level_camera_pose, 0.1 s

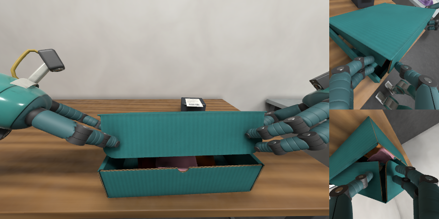R 173 125 171, -74 64 20, -46 -25 -85, 42, tips 0 -32 146, 12 30 146, -12 24 146. L -108 125 162, 66 68 33, 64 -27 -72, 40, tips 0 29 146, 12 -28 146, -12 -28 147. Base. Head 0 24. Camera 1072, 0 40 91, 100 0 0
R543531293426564520454475415042t500500500i500500500m500500500 L473531291566568533564473428040t500500500i500500500m500500500 B500500500 E500500

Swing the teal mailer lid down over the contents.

R543533293427565521455477414039t500503499m500498500 L473533290565568533564475427037t500499500i500504500m500499500
